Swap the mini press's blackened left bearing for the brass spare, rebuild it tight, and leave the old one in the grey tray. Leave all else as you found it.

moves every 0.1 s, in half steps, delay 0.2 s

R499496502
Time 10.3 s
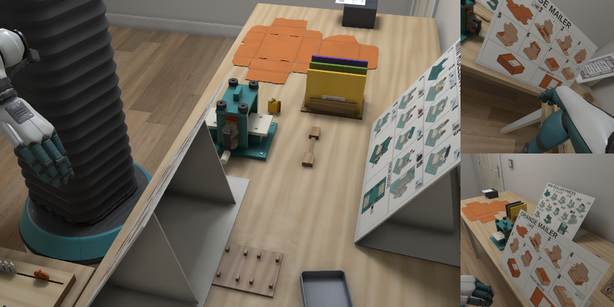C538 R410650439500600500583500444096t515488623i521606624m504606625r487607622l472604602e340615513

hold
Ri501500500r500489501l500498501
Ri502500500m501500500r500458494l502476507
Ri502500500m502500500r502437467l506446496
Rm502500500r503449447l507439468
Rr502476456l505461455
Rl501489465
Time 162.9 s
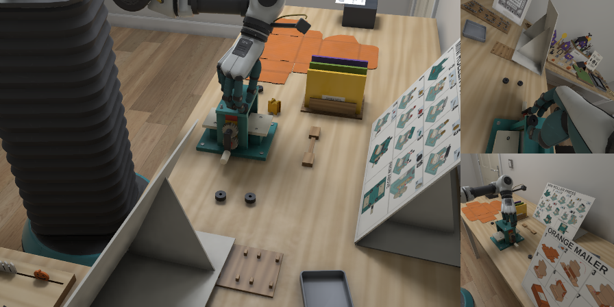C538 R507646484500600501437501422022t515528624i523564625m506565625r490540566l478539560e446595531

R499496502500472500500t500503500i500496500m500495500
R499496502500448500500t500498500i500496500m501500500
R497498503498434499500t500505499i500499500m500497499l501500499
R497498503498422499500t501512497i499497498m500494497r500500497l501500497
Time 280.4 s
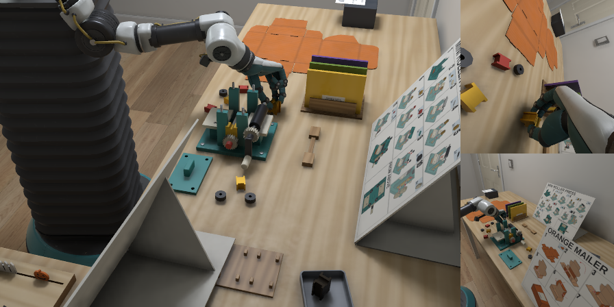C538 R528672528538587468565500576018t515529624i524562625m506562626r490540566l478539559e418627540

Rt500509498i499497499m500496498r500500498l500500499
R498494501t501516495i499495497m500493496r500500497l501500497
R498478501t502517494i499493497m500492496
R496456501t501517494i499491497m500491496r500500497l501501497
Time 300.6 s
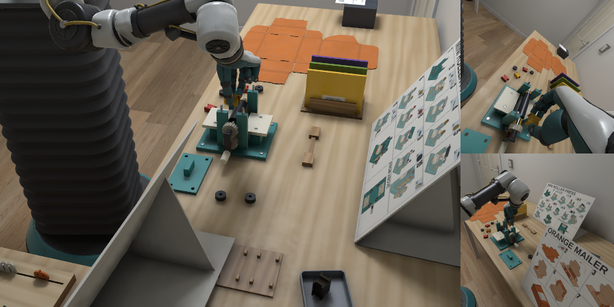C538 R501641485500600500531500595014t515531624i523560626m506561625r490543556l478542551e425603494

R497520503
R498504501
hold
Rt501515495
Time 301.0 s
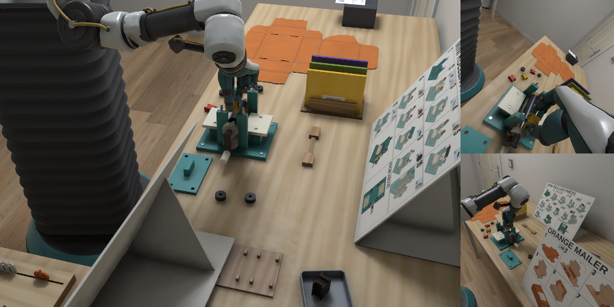C538 R501646486500600500526500596014t515531624i523560626m506561625r490543556l478542551e426604496

R497496503
R497500503502502501500
R497506503506504502500
R497508503
R497508503
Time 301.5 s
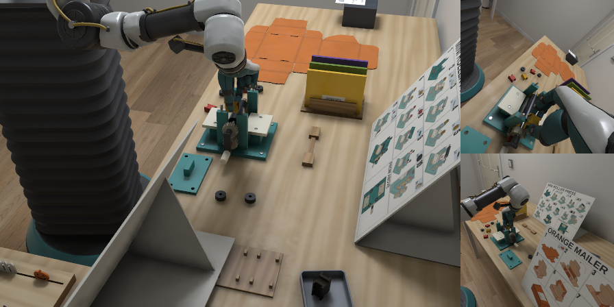C538 R501647486500600501527499596014t514531624i523560626m506561625r490543556l478542551e426604496

R497516503
R497522503
R497520503
R499514504
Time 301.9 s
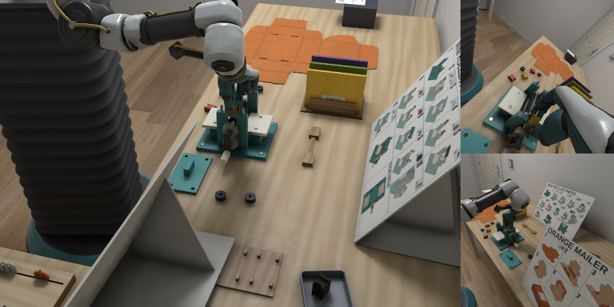C538 R500651486499600502528498596014t514531624i523560626m506561625r490543556l478542551e427604497

hold
hold
hold
hold
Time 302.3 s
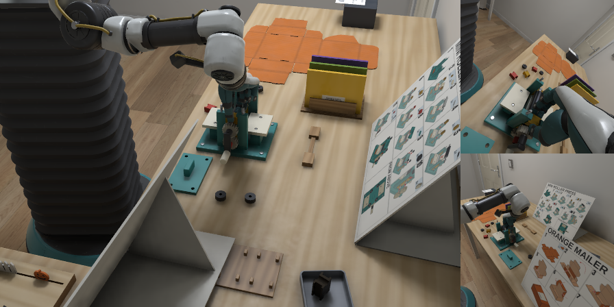C538 R501654487500600502528498596014t514531624i523560626m506561625r490543556l478542551e427605498

R498496501t501508498i500496499m500497499
Rt501500500i500499500m500499500
Rt500498500i500502500m500502500
R497494503t500496500i499504500m500504500
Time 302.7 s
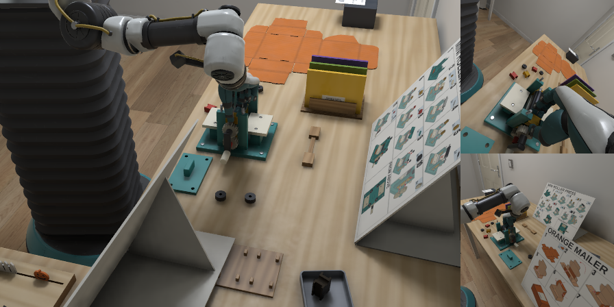C538 R501654486500600502528498596015t514531624i523560626m506561625r490543556l478542551e427605498

Rt500494500i500509500m500508500r500499502l500499501
Rt500496500i500508500r501496504l501498505
Ri500504500m500504500r500499505l500499503
Rt501500500r500499503l501498505
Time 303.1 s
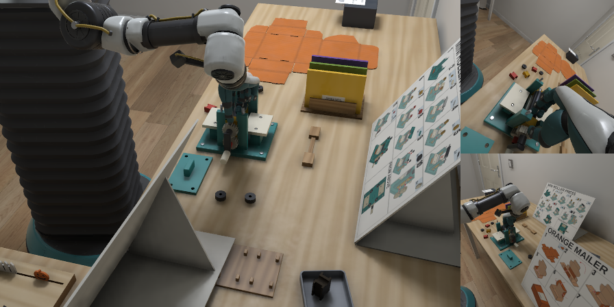C538 R501654487500600502528498596027t514525624i523567626m506567625r490542557l478542552e427605498

R498496501r500501504l501499504
hold
R498494501r500501503
R497492503r500500502l500500502
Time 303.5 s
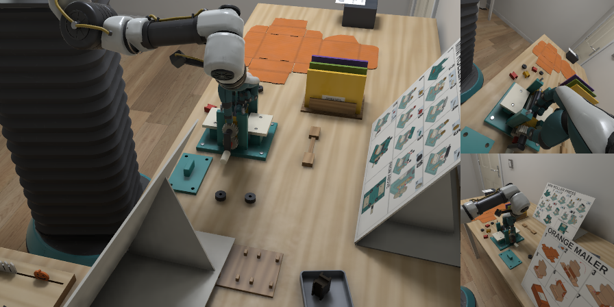C538 R501654486500600502528498596030t515524624i523569626m506569625r490541562l479539558e427605498

R497486503
R497478503r500499501
R497460503r500499501
R497438503
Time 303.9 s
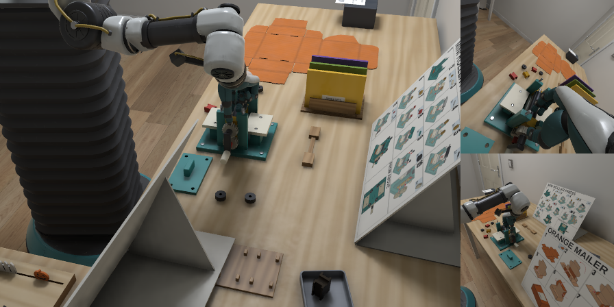C538 R500652486500600502528498596030t515524624i523569626m506569625r490541565l479539560e427605497

R497438512500504500500
R497458526500508500500
R498480551499514502500
R498492579499520502500
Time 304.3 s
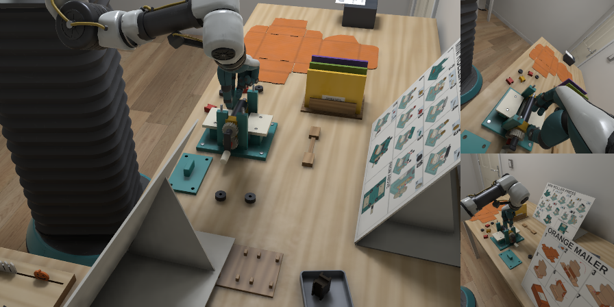C538 R501642487500600502529498596030t515524624i523569626m506569625r490540566l479539560e425604495

R496496599500526500500
R493498608498530499500
R495510609498532499500
R496530605500530500500
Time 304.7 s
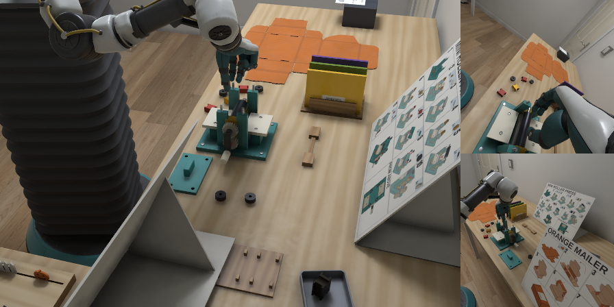C538 R500640505499600501545499589030t515524624i523569626m506569625r490540566l479539560e417615501

R497552591500524500500
R496572578498520499500
R497582568498518499500
R497580560498518499500
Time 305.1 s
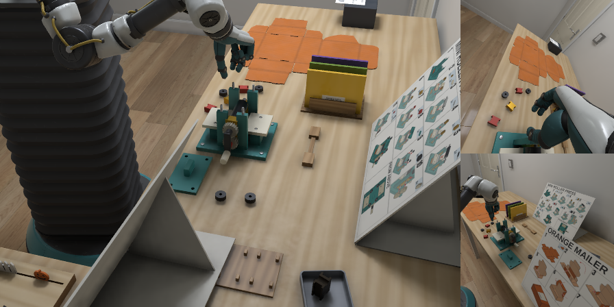C538 R500649526499600501563500578030t515524624i523569626m506569625r490540566l479539560e412627520

R496566549499514498500
R498544537501510498500
R498522520
R498506508
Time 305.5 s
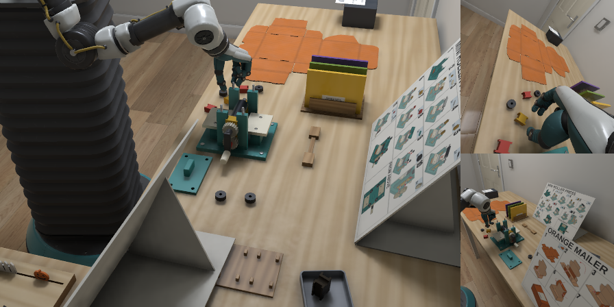C538 R499665538500600500571500570030t515524624i523569626m506569625r490540566l479539560e408632533

hold
hold
R499506502
R499516502
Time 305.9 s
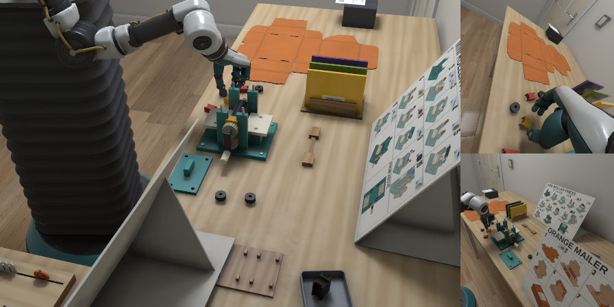C538 R499667539500600500572500569030t515524624i523569626m506569625r490540566l479539560e407632534

R499524502
R500528500498498499500t500505500i501494500m500495500
R498524499
R498512501500500500500t500505500i500493500m500495500
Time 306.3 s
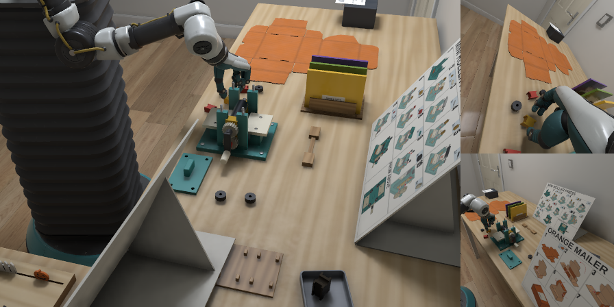C538 R499671539500600500572500569030t515524624i523569626m506569625r490540566l479539560e407632535

Rt500504500i500493500m500495500
R499498502t500504500i500493499m500495500
Rt500499500i500498499m500495500
Rt500503499i499496499m500499499
